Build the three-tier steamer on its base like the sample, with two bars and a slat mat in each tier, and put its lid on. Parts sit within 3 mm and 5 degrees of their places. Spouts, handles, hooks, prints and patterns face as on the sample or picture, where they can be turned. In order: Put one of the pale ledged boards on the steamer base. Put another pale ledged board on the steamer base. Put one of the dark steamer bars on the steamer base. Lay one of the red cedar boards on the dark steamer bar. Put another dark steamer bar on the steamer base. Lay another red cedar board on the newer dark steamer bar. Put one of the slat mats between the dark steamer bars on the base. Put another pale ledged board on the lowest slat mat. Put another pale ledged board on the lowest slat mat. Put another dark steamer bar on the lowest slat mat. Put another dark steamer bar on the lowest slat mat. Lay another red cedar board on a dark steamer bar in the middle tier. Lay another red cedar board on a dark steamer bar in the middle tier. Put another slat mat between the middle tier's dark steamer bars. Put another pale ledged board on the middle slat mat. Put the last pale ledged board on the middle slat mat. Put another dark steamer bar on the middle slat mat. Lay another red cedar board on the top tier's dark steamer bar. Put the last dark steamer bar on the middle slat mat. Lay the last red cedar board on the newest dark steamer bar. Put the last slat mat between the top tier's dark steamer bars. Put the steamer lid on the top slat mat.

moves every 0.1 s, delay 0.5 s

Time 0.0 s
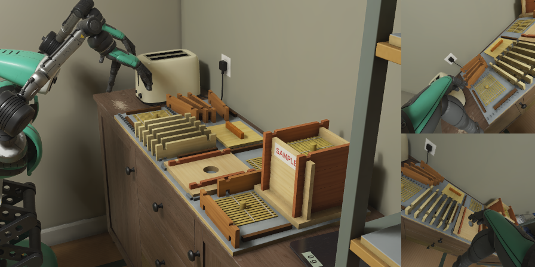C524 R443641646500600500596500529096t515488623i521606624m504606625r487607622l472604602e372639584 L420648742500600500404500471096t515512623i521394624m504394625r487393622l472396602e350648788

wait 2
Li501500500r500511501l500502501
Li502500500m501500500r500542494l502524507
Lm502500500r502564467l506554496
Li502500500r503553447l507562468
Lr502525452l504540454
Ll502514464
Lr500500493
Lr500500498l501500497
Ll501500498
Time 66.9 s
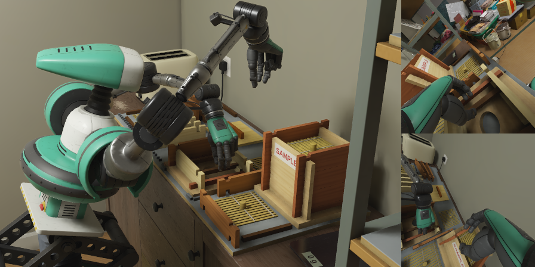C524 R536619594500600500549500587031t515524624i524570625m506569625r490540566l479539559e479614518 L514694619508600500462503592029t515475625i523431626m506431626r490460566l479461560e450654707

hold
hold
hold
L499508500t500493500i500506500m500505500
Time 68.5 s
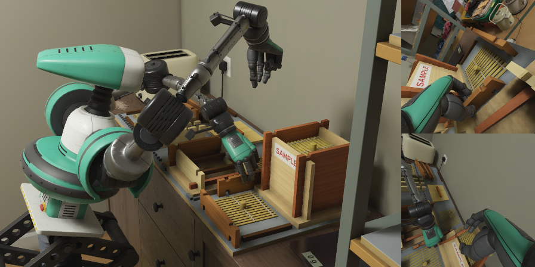C524 R536619594500600500549500587031t515524624i524570625m506569625r490540566l479539559e479614518 L531699606532594514459501591010t515466625i524442626m506442626r490460566l479461560e460649691

Lt501488496
hold
hold
hold
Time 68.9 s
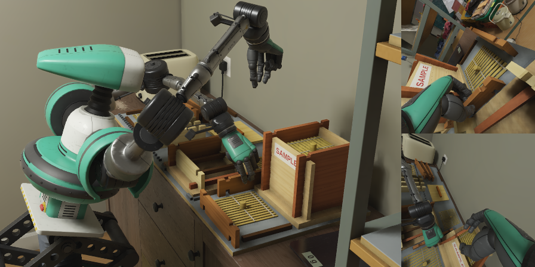C524 R536619594500600500549500587031t515524624i524570625m506569625r490540566l479539559e479614518 L531699606532594514459501591008t515465625i524443626m506443626r490460566l479461560e460649691

hold
L499492500
L499482500
L499470500e497487498
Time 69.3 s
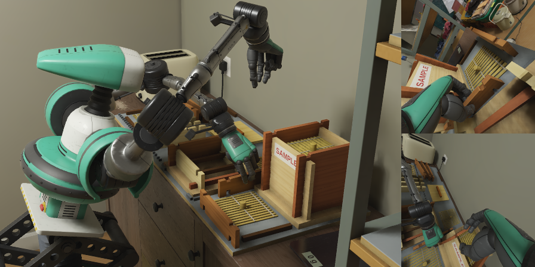C524 R536619594500600500549500587031t515524624i524570625m506569625r490540566l479539559e479614518 L531699606532594514459501591008t515465624i523442626m505442625r490460566l479461560e460649691

L497461500e495482498
L493455501e493479499
L487456503500501501500
L476465505
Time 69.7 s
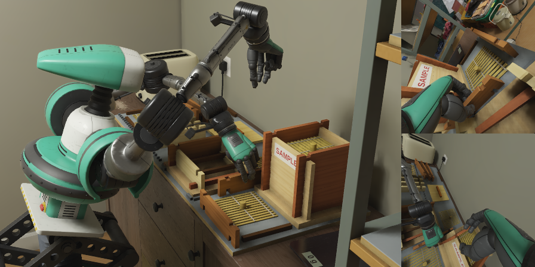C524 R536619594500600500549500587031t515524624i524570625m506569625r490540566l479539559e479614518 L531697606532594514459501591008t515465624i523442626m505442625r490460566l479461560e460649691

L465477507
L460493508501501500500
L462504508e482494520
L475512505
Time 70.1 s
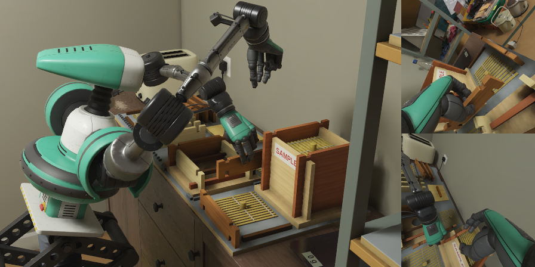C524 R536619594500600500549500587031t515524624i524570625m506569625r490540566l479539559e479614518 L529681606532594514459501591008t515465624i523442626m505442625r490460566l479461560e458642691

L488513503
L496509501
L499503500
hold
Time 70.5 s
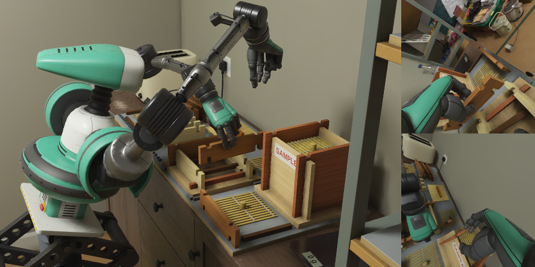C524 R536619594500600500549500587031t515524624i524570625m506569625r490540566l479539559e479614518 L517673609532594514460500592008t515465624i523442626m505442625r490460566l479461560e452637697

hold
L500503500498501500500
L500508500497502500500
L500513500
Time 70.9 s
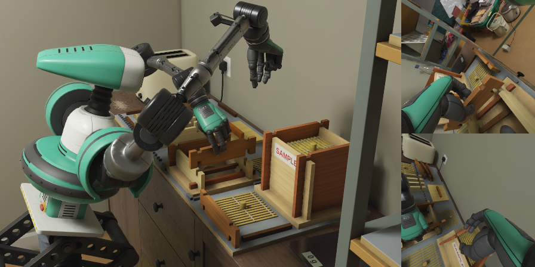C524 R536619594500600500549500587031t515524624i524570625m506569625r490540566l479539559e479614518 L510678610532594514460500592008t515465624i523442626m505442625r490460566l479461560e448637701

L500516500499501500500
L500516500
L499514500
L499512500
L500511500
